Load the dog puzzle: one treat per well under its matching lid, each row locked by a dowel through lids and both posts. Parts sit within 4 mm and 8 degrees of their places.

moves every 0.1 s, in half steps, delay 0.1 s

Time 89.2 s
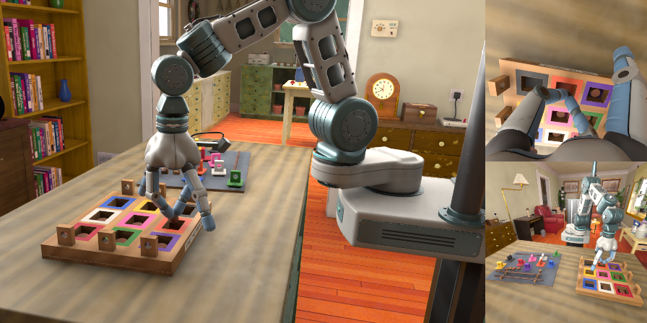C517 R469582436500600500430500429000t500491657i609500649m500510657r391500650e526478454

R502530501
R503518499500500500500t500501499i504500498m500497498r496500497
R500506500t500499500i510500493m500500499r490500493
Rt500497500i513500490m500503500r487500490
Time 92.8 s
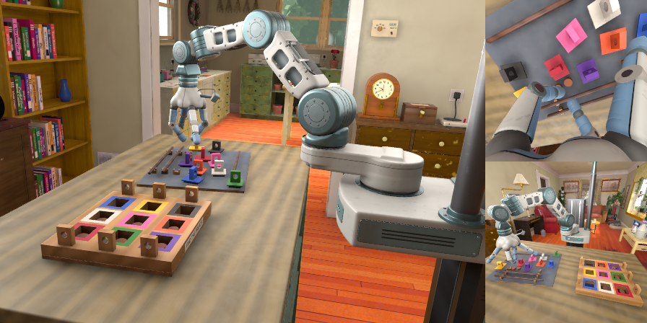C517 R459576569501600500405500468013t500484657i624500638m500516657r376500638e514493526

R498518508
R499506502500502500500
hold
hold
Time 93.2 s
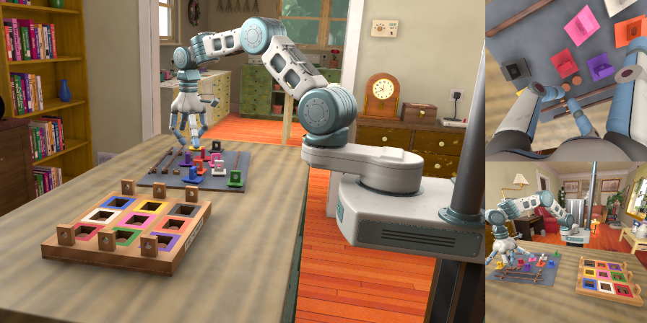C517 R459579572500600500405500470013t500484657i624500638m500516657r376500638e513496529

hold
hold
R500516500
R500534500
R501542498
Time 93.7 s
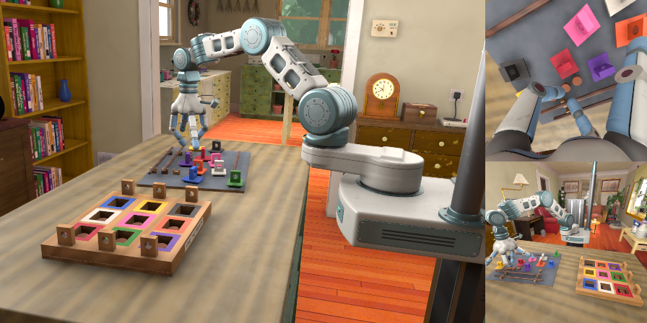C517 R459583572501600500405500470013t500484657i624500638m500516657r376500638e512497529

R500536500
R500520500502500501500
hold
hold
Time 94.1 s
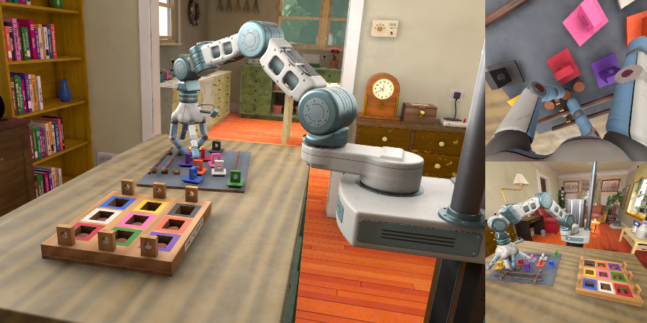C517 R459588572500600500405500470013t500484657i624500638m500516657r376500638e511498529

Rt500504500m500495500
hold
Rt500504500
Rt500504500m500495500
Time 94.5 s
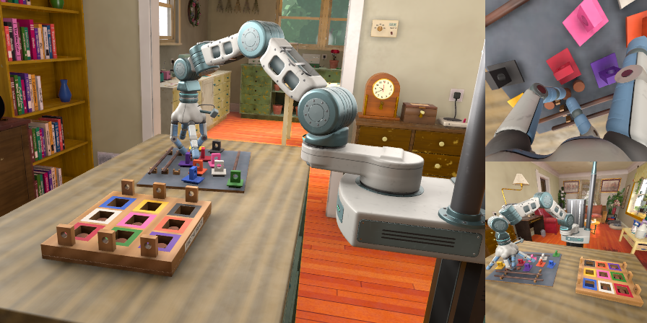C517 R459588572500600500405500470006t500487657i624500638m500512657r376500638e512498529

Rt500504500m500495500
Rt500504500m500495500
Rt500501499m500498498
Rt500503498i497500503m500494496r502500502
